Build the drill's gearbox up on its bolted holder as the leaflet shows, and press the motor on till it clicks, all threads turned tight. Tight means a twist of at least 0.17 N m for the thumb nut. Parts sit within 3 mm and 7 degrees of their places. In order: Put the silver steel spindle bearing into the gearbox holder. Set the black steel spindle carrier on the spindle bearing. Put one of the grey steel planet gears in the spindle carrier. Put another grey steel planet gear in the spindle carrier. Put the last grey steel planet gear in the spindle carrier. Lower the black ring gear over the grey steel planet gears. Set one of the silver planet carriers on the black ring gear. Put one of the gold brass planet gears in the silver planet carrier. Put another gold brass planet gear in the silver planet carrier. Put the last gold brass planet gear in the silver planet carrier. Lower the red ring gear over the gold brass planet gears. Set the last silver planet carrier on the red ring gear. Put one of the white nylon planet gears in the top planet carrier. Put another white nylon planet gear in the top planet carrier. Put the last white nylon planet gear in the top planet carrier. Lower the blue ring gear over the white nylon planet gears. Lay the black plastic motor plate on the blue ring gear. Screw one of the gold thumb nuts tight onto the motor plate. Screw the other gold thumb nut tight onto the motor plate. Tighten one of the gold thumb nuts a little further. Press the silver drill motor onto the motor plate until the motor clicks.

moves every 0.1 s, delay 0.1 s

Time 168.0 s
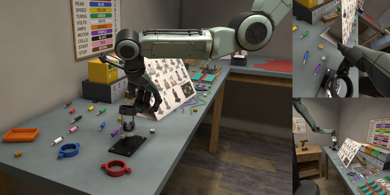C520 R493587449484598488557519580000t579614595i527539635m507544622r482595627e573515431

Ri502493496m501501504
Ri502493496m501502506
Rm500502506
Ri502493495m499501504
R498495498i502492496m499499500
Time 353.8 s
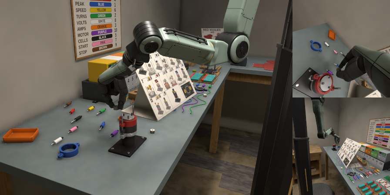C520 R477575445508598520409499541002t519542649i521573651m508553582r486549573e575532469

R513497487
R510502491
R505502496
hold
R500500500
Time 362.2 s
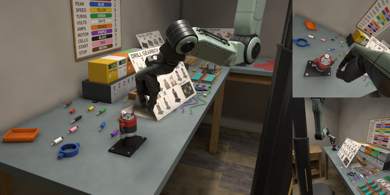C520 R501574442500600500442500582002t519540649i521570651m508552583r486549574e586534475

R477494496
R484505498
R490511499
R496508500
hold
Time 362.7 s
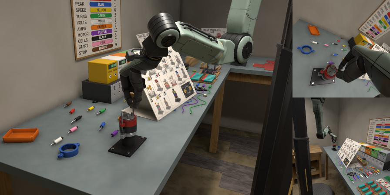C520 R490573439501600500442500582002t519540649i521570651m508552583r486549574e577533469

hold
hold
hold
R499506500500499501500
R499512501
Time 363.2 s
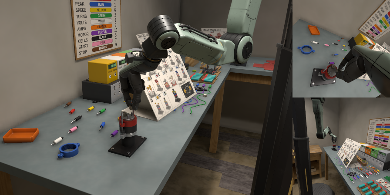C520 R490573439500600500442500581002t519540649i521570651m508552583r486549574e578533469

R500511501
R500507500
R500506500
R501506500
hold
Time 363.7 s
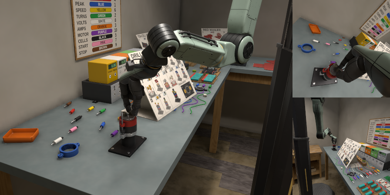C520 R490579439499600500442500581002t519540649i521570651m508552583r486549574e579533470

hold
hold
Rt501503499i501497499r500500499
Rt500501500i500499500r500500499
Rt500499500i500501500r500500501
Rr500500501
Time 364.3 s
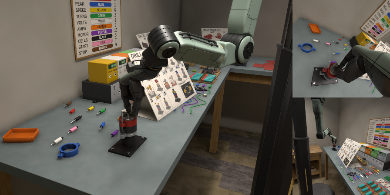C520 R490579439499600500442500581003t519539649i521571651m508552583r486549573e579533470

Rt500499500i500501500
Rt500499500i500501500
Rt500496500i499505500
Rm500500503r500499502
Rt500498500m500499504r500499504
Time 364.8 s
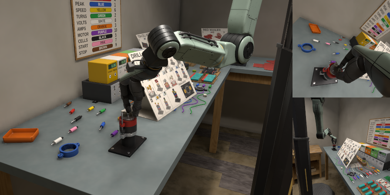C520 R490579439499600500442500581007t519536649i521574651m508552583r486549574e579533470

Ri500502499m500499504
Ri500500499m500500503r500500503
Rt500501500m500501502
R500497500m500501502
R500490500
R500483502
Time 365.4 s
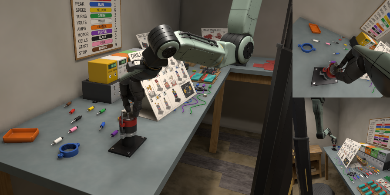C520 R490578439499600500442500581009t519536649i521576650m508552589r486548579e579533470

R499476507
R498470514
R497466525r500500501
R497466534
R497470540
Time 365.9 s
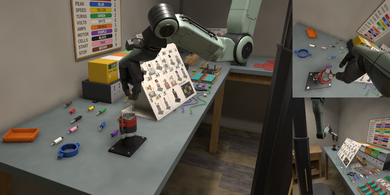C520 R489564446499600500441500581009t519536649i521576650m508553589r486548579e578533471

R498474544
R500478546
R501480548
R502482548501499500500
R504484548
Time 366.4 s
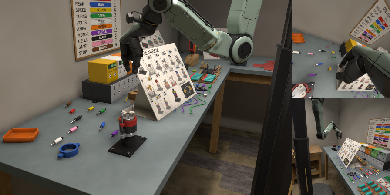C520 R488550470499600499441501581009t519536649i521576650m508553589r486548580e580534476

R507486549
R510488549501499500500
R512489549501498500500
R515491549501498500500
R518493547501497500500
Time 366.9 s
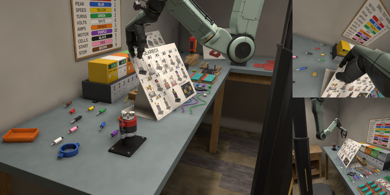C520 R492542498500600499439501579009t519536649i521576650m508553589r486548580e585534480

R521495545502496500500
R523497543502496500500
R524499540501496500500
R526501536501495499500
R527501533502495499500
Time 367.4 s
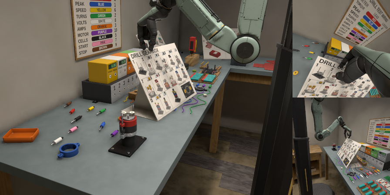C520 R506539525500600499432501574009t519536649i521576650m508553589r486548580e593535481

R528503530502494499500
R529505527501494500500
R530506525501494500500
R531507523502493499500
R531509522502492499500
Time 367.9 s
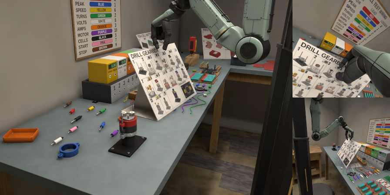C520 R520541539501600501424500566009t519536649i521576650m508553589r486548580e598534477

R531511521501492499500
R532512519501492499500
R533513517501491499500
R534515516501490499500
R535517516502490499500
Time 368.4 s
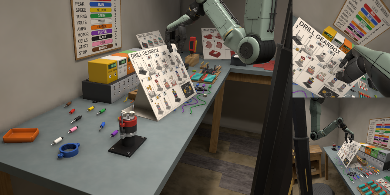C520 R540548552501600503413499550009t519536649i521576650m508553589r486548580e597534470

R537520515502489498500
R538523513501488498500
R538527512501488499500
R538531511501488499500
R537534510501489498500
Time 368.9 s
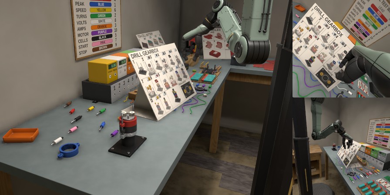C520 R559560559500600506405498532009t519536649i521576650m508553589r486548580e594534471

R533538508501489498500
R529542506501490498500
R524544504501492498500
R519545503501493499500
R513543502501495499500
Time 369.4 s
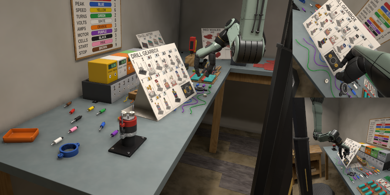C520 R576582563500600507401499512009t519536649i521576650m508553589r486548580e592534476

R507537501
R503528500
R501517499501499499500
R500507500
R500501500
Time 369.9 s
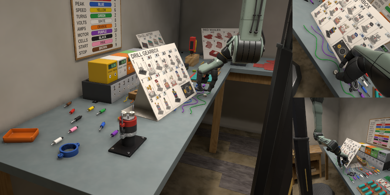C520 R580600564500600508400499507009t519536649i521576650m508553589r486548580e592535479

hold
hold
R500506500t500497499i499503500
R501513499499501500500
R501514499
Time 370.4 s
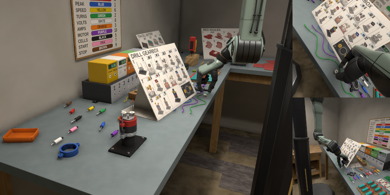C520 R580601564500600509400500507010t519536649i521577650m508553589r486548580e592535479

R500511500i500502500
R500506500501500499500
hold
R500500500500500500500
hold
